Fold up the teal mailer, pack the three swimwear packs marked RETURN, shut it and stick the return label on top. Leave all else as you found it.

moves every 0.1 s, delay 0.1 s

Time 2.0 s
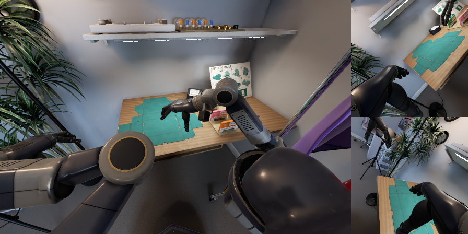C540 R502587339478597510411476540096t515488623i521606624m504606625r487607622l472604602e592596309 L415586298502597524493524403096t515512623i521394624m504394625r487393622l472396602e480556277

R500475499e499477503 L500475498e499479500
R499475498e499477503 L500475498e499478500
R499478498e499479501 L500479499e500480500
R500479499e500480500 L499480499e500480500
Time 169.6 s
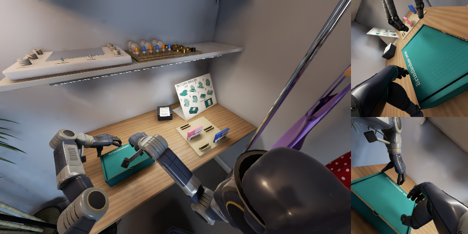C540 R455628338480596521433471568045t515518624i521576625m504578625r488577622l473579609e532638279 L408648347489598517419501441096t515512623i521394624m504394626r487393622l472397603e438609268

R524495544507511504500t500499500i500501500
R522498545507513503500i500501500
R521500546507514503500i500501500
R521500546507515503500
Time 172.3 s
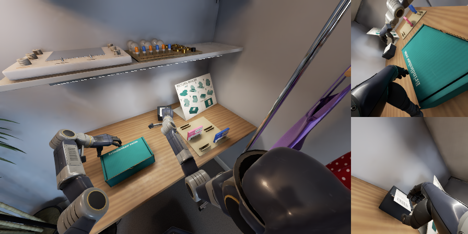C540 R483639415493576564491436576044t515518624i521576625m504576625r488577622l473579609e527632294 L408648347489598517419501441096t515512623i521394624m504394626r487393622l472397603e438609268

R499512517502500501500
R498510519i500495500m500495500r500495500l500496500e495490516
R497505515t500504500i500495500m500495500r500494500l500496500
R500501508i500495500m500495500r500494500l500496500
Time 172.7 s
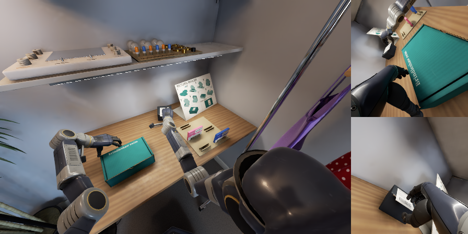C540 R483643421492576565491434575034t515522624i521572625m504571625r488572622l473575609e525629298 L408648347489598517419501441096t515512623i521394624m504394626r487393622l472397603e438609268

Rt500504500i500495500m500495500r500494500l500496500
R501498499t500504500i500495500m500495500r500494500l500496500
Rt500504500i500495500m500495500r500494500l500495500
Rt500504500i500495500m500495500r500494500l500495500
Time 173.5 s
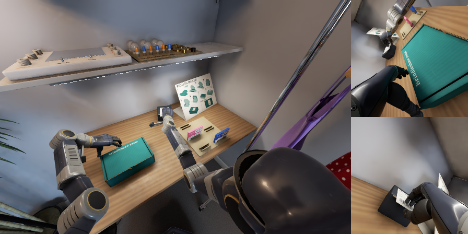C540 R483644423492575565492434575013t515531624i521559626m504559625r488556622l473564609e525628300 L408648347489598517419501441096t515512623i521394624m504394626r487393622l472397603e438609268

Rt500505500i500494500m500495500l500494500
R500498499t500506500i500495500m500500499l500494500
R500498499t500506498i500496498m500497498r500497499l500492500
R500495500t500510497i499495498
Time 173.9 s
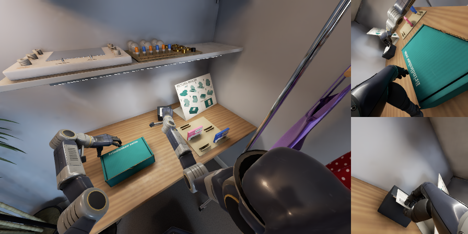C540 R483644423492575565492434575007t515533625i521554626m504556626r488551622l473557610e525628300 L408648347489598517419501441096t515512623i521394624m504394626r487393622l472397603e438609268

R500492501t501510497i499494498m500496500l500495499
R500489501
R500486503t501509498i500494498m500497500
R500481505t501509497i500493497
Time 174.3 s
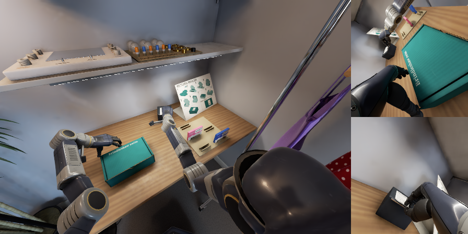C540 R482641424492575565492434575000t515537624i521552626m504552625r487550622l473550609e525627301 L408648347489598517419501441096t515512623i521394624m504394626r487393622l472397603e438609268

R500476506t501509497i500493497m500496498
R499467508t501509497i499492497
R499458508t501510497m501495498r500499500
R500451503t501511497i499491497m501495498
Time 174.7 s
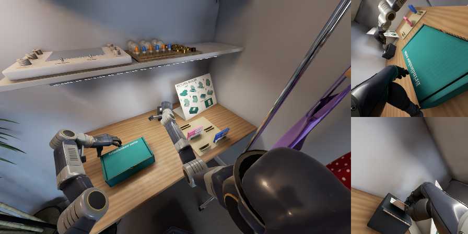C540 R482631427492575565492434575000t515539624i521550625m503551625r487548621l472549609e524624305 L408648347489598517419501441096t515512623i521394624m504394626r487393622l472397603e438609268

R501452497t502512496
R500469495t502514495i499490496m500495497r500498499
R500489497t502516494i498489495m500494496
hold
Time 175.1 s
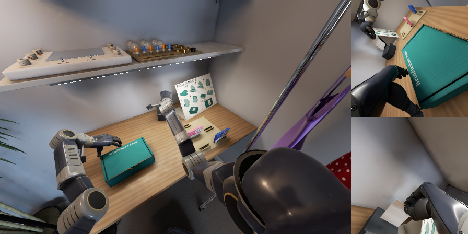C540 R482613427492575565492434575000t515539624i522550626m504551625r487547621l472549609e523621310 L408648347489598517419501441096t515512623i521394624m504394626r487393622l472397603e438609268

Rt502518493i498488495m501493497
hold
Rt503519492i500486494r501499500
hold
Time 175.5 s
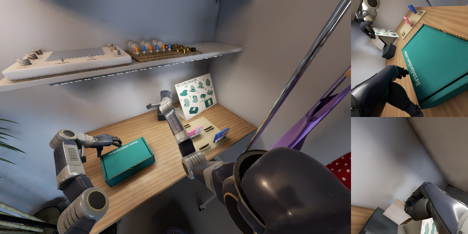C540 R482613427492575565492434575000t515540624i519550626m504550625r487546620l472549609e523620309 L408648347489598517419501441096t515512623i521394624m504394626r487393622l472397603e438609268

R501498498t503521491i499485493m501492495
Rt502523490i495487494
R501499499
Rt503525489i497485493m500491495
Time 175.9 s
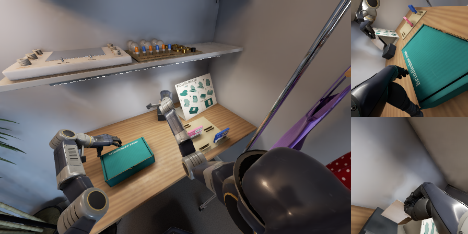C540 R482612427492575565492434575000t516540624i523549625m505550625r488545621l472549609e524621309 L408648347489598517419501441096t515512623i521394624m504394626r487393622l472397603e438609268

Ri498483492
R497498488501497500500
R491496468502491500500
R487496454502486501500
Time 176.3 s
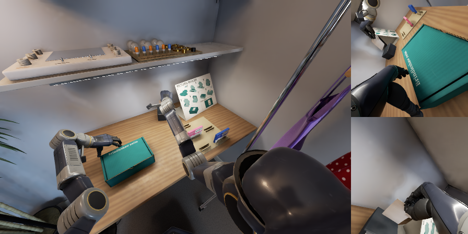C540 R482612426491575566490434574000t515540624i521550626m504550625r488545620l472549609e524622308 L408648347489598517419501441096t515512623i521394624m504394626r487393622l472397603e438609267

R485496450503485501500
R484496450503485501500m501490494
R484497451503485501500
R484497452503486501500
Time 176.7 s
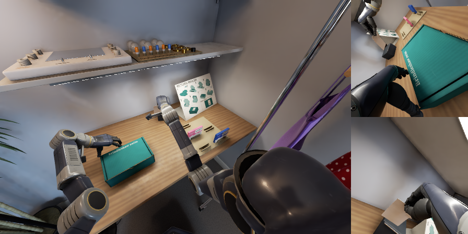C540 R475611406477572565476431568000t515540624i521550626m504550625r488545620l472549609e531631297 L408648347489598517419501441096t515512623i521394624m504394626r487393622l472397603e438609268

R483497452502487502500
R481498452502488502500
R480500452502491501500
R477501453502494501500
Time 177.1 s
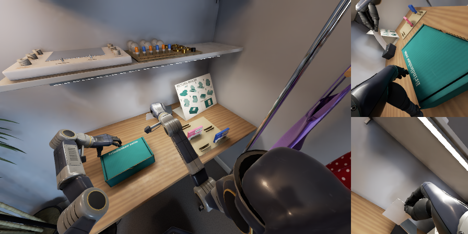C540 R467610385463569562465427559000t515540624i521550626m504550625r488545620l472549609e536636286 L408648347489598517419501441096t515512623i521394624m504394626r487393622l472397603e438609268

R476502454502496501500
R475502454502498501500
R474503455502499502500
R474503455502499502500
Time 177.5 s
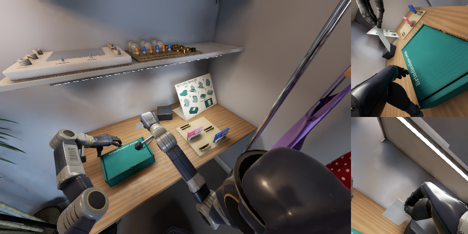C540 R457610365458566562463425555000t515540624i521550626m504550625r488545620l472549609e537639275 L408648347489598517419501441096t515512623i521394624m504394626r487393622l472397603e438609268

R475503455502499501500
R475503456502500501500
R475504456502500501500t503523489m501489493r500499500
R480511462
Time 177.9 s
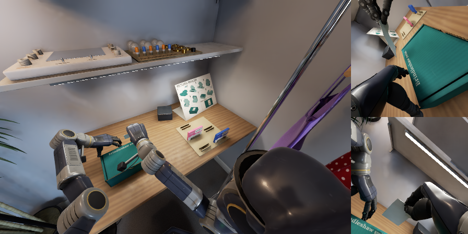C540 R445612346456563564464422552000t515540624i521550626m504550625r488545620l472549609e539640269 L408648347489598517419501441096t515512623i521394624m504394626r487393622l472397603e438609268

R489522474501500501500
R495525486t503523490m503491495
R497518496
R501513498500499500500
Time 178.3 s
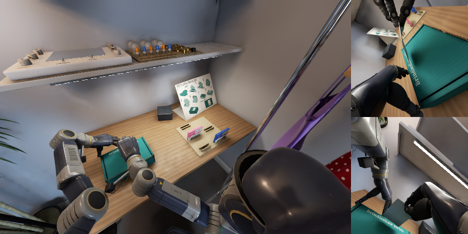C540 R439620334455562565465421551000t515540624i520550625m503549624r488544620l472549609e541640266 L408648347489598517419501441096t515512623i521394624m504394626r487393622l472397603e438609268

R506514492m500490494
R509518487 L502491500499499500500
R510520486501500501500 L505477502496496501500
R509521488503500502500m497489494 L512473497494495501500
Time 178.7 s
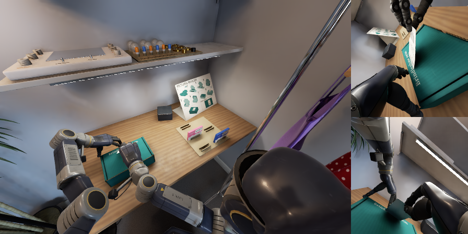C540 R441626331454562564465421550000t516540624i521550625m508549624r488544620l472549609e546640262 L408647347489598516420501440096t515512623i521394624m504394626r487393622l472397603e438608268

R507522489503500502500 L520481485495497502500
R506522491503500502500 L525491475496498502500
R505519493504500503500 L527496472497498501500
R503514495503500502500i499484493m498489493 L521504477498499501500
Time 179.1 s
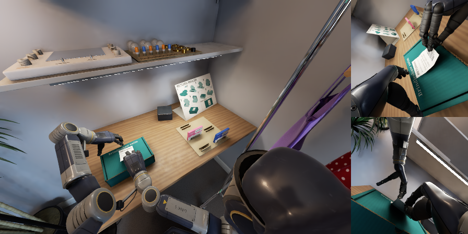C540 R443635327453558566467419548000t516540624i521550625m507549624r488544620l472549609e551639256 L414639343486599509423495437096t515512623i521394624m504394626r487393622l472397603e444611267

L511517487
R500502500r500498499 L503519496
Ri500483492m502493495 L500510499
L500507498498500500500
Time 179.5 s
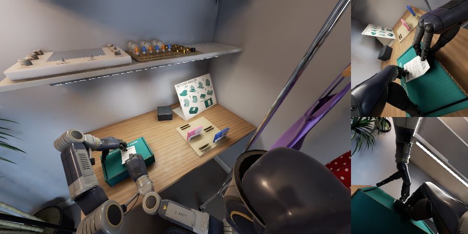C540 R444640326452555568468416545000t515539624i519549625m503548624r488545621l472549609e552639256 L421642336484598508424493436096t515512623i521394624m504394625r487393622l472397603e449617263

L500507499
R500499500500500501500i499485493m500491494r501497498
hold
hold
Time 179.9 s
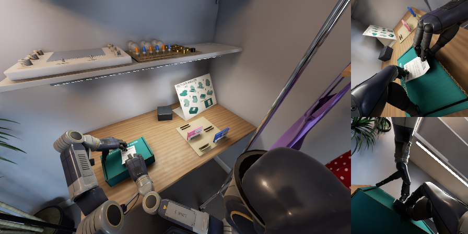C540 R444640326452555568468416545000t515539624i521549625m506548623r488545621l472549609e552639256 L421642336486599509424495436096t515512623i521394624m504394625r487393622l472397603e449618263

Rt502513496i499493497m501496498r500498499
R499498500t500501500i499500500m502500500r500500501 Lm501499501
R499497501t500499500i500501500m502502500r500502500l500502500
R499497501t500498500i500504501m501503500r500503500l500503500
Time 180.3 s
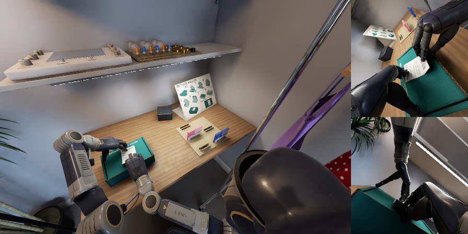C540 R444640326452555568469416545000t515538624i522549625m504548623r488545621l472549609e552639256 L421642336486599509424495436096t515512623i521394624m504394625r487393622l472397603e448618263

R499497501t500497499i500504500m500504500r500504500l499504500
R500496500t501493500i499512501m500509501r500510500l499509500
R500496500t501483500i500518500m500513501r500518500l499517501 Lm501499502
R501497499t501481499i500516500m499517502r500521501l500519501 Li499500500
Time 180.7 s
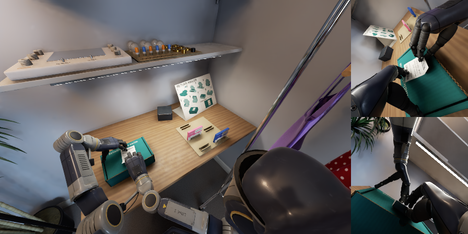C540 R444639327452555568469416545004t515534624i521553626m505552623r488549621l472553609e552639256 L421642336486599509424495436096t515512623i521394624m504394625r487393622l472397603e449618263

R505497493t500483498i500511499m499513501r500515501
R512495486t500490498m499508501r500508500l501508499
R522488485498499498500m499504500 Li501500500
R529482490495498496500t499497499e519492473
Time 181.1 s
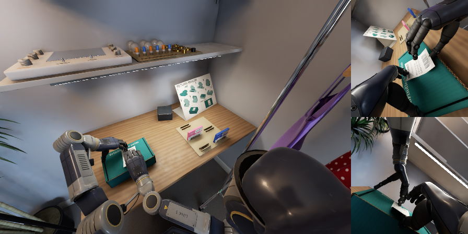C540 R446637325452554569469416545042t516514623i521572625m505571625r488572622l472573609e554638254 L421642336487599509423496436096t515512623i520394624m507391625r487393622l472397603e449617262

R526484502494497495500t499500500 Lm497503501
R519489513494497494500t499503501 Lm497504501
R516492519494497494500t500504501 Li500499500m498505501
R515492519493496495500t500505501
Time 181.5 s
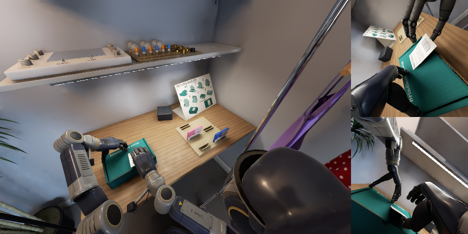C540 R456631325453563562462422550046t515512623i521573625m504573625r487573621l472575609e559636246 L421642337487599509423495436096t515512623i521395624m505390625r487393622l472397603e448617263

R515492518493496495500t500505501 L499503498m498506502
R516492518493496494500 L500498497m497506502
R516492518493496494500t500503500 L501494496m498507502
R516491518493496494500t500502500 L503491495
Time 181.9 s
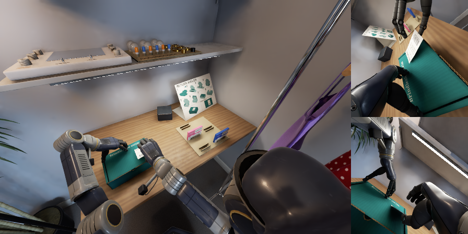C540 R463628333456572553453431555040t515518624i521573625m504573625r487573621l472575609e558637249 L421642336486599508423494436096t515512623i521394624m503392626r487393622l472397603e449617263

R519491524492495492500t500502500 L510493488m501500499e510504496
R522489532491493491500 L517498480m501497499e515511488
R522488539491491491500 L516506483m501497499
R521489543491491490500 L507513492
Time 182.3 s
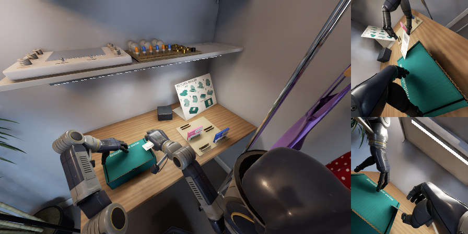C540 R472624344461583540442444559038t515520624i521573625m504573625r487573621l472575609e546640257 L426639331485599507424493436096t515512623i521394624m503396626r487393622l472397603e453620260

R521490546491491489500 L502507496
R521489547491491489500t500499500 L502494493
R516491534493494492500 L507490484m501500500
R508494513 L513494473
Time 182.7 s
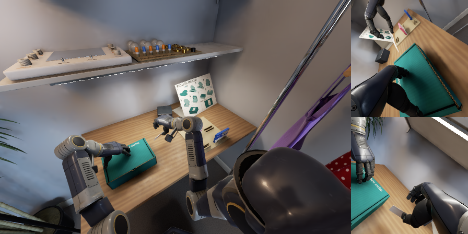C540 R482620364470593523426462556037t515520624i521573625m504573625r487573621l472575609e525635284 L428641327485599507424493436096t515512623i521394624m503394625r487393622l472396603e454622257

L513503474
R500498496501500500500 L506512485
Rt500499500 L501513496
hold
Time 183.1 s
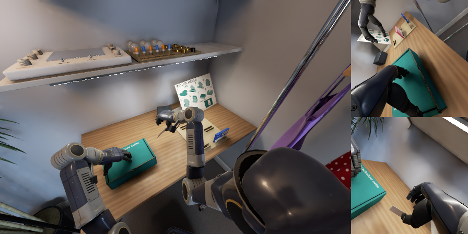C540 R484619367472594520424466555038t515520624i521573625m504573625r487573621l472575609e522632290 L432641319484599507424492436096t515512623i521394624m504394625r487393622l472396603e457627250

hold
Lm500499501
hold
Lm499498501
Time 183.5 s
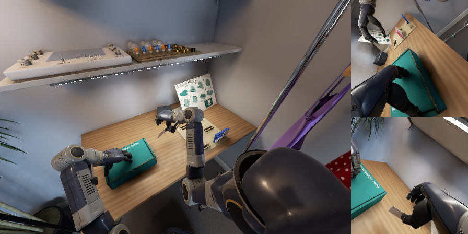C540 R484619367472594520424466555039t515519624i521573625m504573625r487573621l472575609e523633290 L432643319486599508423494436096t515512623i521394624m504395624r487393622l472396603e457628250

R500500500
hold
Lm499497501
R500500500
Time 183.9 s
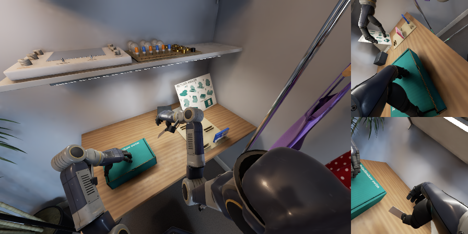C540 R484619367472594520424466555039t515519624i521573625m504573625r487573621l472575609e522633290 L432643319486599508423494436096t515512623i521394624m504395625r487393622l472396603e457628250

hold
Rt501500500 L499505500
Lm499496501
hold
hold
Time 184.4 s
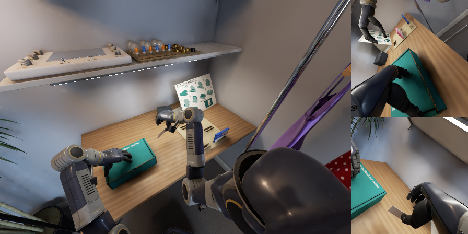C540 R484619367472594520424466555039t515519624i521573625m504573625r487573621l472575609e522633290 L432642319486599508423495436096t515512623i521394624m504395625r487393622l472396603e457628250

Rt500501500
hold
Lm499495500
Rt499500500
hold
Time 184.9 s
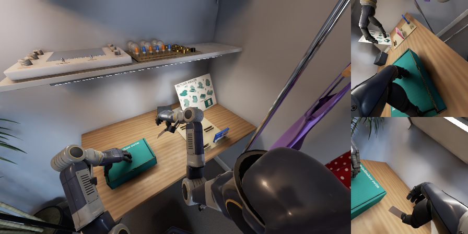C540 R484619367472594520424466555038t516520624i521573625m504573625r487573621l472575609e522633290 L432642319486599508423495436096t515512623i521394624m504395626r487393622l472396603e457628250

Lm499495499
hold
Lm498494499
hold
hold
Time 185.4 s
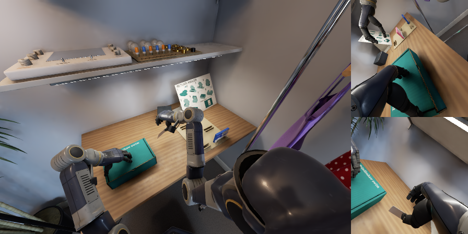C540 R484619367472594520424466555038t515519624i521573625m504573625r487573621l472575609e523633290 L432642319486599508423495436096t515512623i521394624m504394625r487393622l472396603e457628250

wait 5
Rt500499500 Lm500497501
hold
hold
Lm500498500
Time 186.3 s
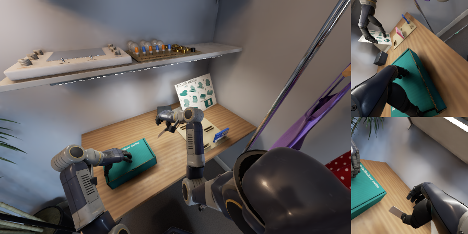C540 R484619367472594520424466555039t515519624i521573625m504573625r487573621l472575609e523633290 L432642319486599508423495436096t515512623i521394624m503392625r487393622l472396603e457628250

Lm500498500
hold
hold
Lm500499501
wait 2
Rt501500500
Lm500499500
Rt500501500
Lm501500500
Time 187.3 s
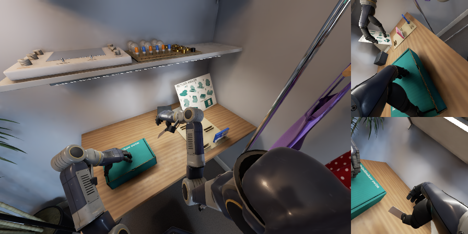C540 R484619367472594520424466555039t515519624i521573625m504573625r487573621l472575609e523633290 L432642319486599508424495436096t515512623i521394624m504393625r487393622l472396603e457628250

hold
hold
hold
Lm500500501
hold
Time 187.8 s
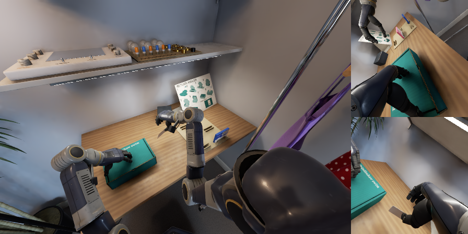C540 R484619367472594520424466555038t515519624i521573625m504573625r487573621l472575609e523633290 L432643319486599508424495436096t515512623i521394624m504393625r487393622l472396603e457628250

hold
Lm501501502
hold
hold
Rt500499500
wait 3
Lm500501500
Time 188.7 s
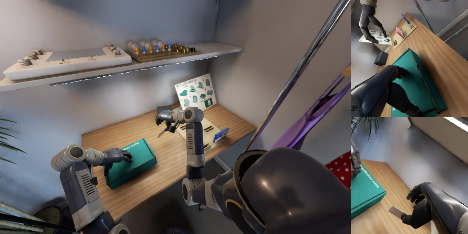C540 R484619367472594520424466555039t515519624i521573625m504573625r487573621l472575609e523633290 L432642319486599508424495436096t515513623i521394624m504393626r487393622l472396603e457628250

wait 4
Lm500502501
Rt500501500
hold
hold
Lm501502502
hold
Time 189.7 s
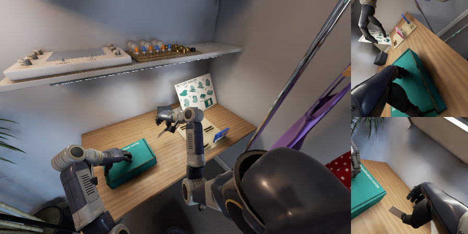C540 R484619367472594520424466555038t515519624i521573625m504573625r487573621l472575609e522633290 L432643319486599508424495436096t515512623i521394624m504393625r487393622l472396603e457628250

hold
hold
Rt500499500
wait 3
Lm501502501
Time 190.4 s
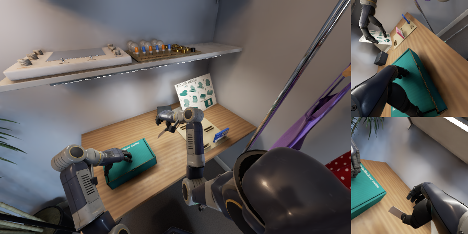C540 R484619367472594520424466555039t515519624i521573625m504573625r487573621l472575609e522633290 L432642319486599508424495436096t515512623i521394624m504393626r487393622l472396603e457628250

hold
hold
hold
Lm500502500
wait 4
Rt500501500 Lm501502502
hold
hold
hold
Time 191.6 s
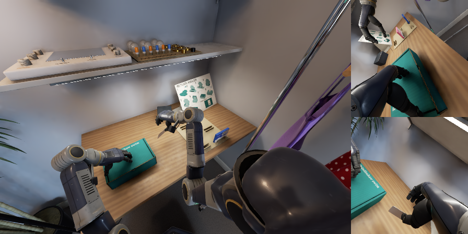C540 R484619367472594520424466555038t515519624i521573625m504573625r487573621l472575609e522633290 L432642319486599508424495436096t515512623i521394624m504393625r487393622l472396603e457628250

hold
Rt499500500
hold
hold
Rt500499500
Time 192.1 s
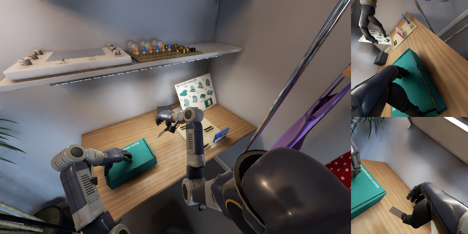C540 R484619367472594520424466555038t514519624i521573625m504573625r487573621l472575609e522633290 L432642319486599508424495436096t515512623i521394624m504393625r487393622l472396603e457628250

hold
hold
hold
Lm500503501
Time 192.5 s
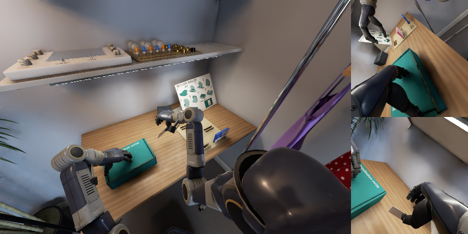C540 R484619367472594520424466555039t514519624i521573625m504573625r487573621l472575609e522633290 L432642319486599508424495436096t515512623i521394624m504393625r487393622l472396603e457628250

Rt501500500
hold
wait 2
Lm501502501
hold
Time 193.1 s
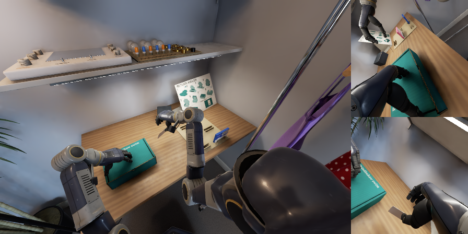C540 R484619367472594520424466555039t515519624i521573625m504573625r487573621l472575609e522633290 L432642319486599508423495436096t515512623i521394624m504394625r487393622l472396603e457628250

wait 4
Rt500501500
hold
hold
hold
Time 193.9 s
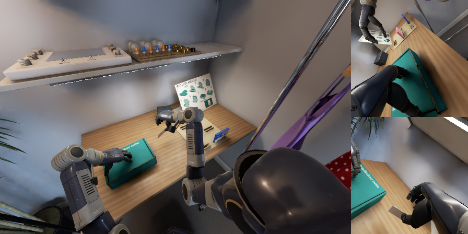C540 R484619367472594520424466555038t515519624i521573625m504573625r487573621l472575609e522633290 L432642319486599508424495436096t515512623i521394624m504394625r487393622l472396603e457628250

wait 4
Rt499500500
hold
hold
Rt500499500
Lm501503502
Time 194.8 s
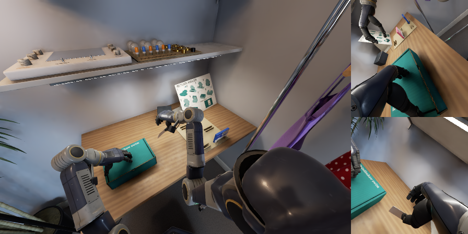C540 R484619367472594520424466555038t514519624i521573625m504573625r487573621l472575609e522633290 L432642319486599508424495436096t515512623i521394624m504394625r487393622l472396603e457628250

hold
hold
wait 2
Rt501500500
Lm501502501
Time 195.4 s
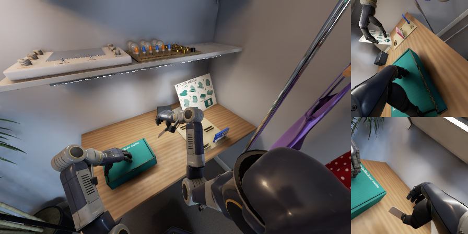C540 R484619367472594520424466555039t515519624i521573625m504573625r487573621l472575609e522633290 L432642320486599509424495436096t515512623i521394624m504394626r487393622l472396603e457628250

hold
hold
hold
Lm500502500
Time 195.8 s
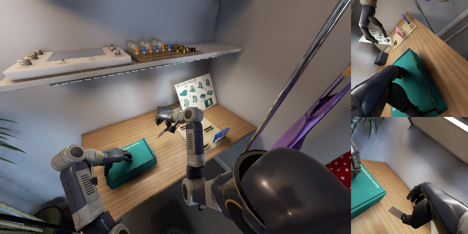C540 R484619367472594520424466555039t515519624i521573625m504573625r487573621l472575609e522633290 L432642320486599509424495436096t515512623i521394624m504394626r487393622l472396603e457628250

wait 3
Rt500501500
hold
hold
Lm501503502
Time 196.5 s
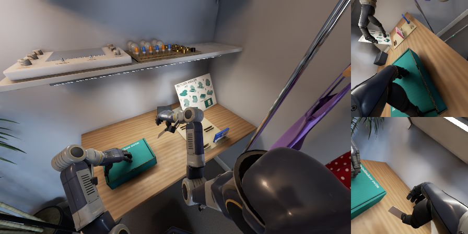C540 R484619367472594520424466555039t515519624i521573625m504573625r487573621l472575609e522633290 L432643319486599508424495436096t515512623i521394624m504393625r487393622l472396603e457628249

Rt499500500
hold
hold
hold
hold
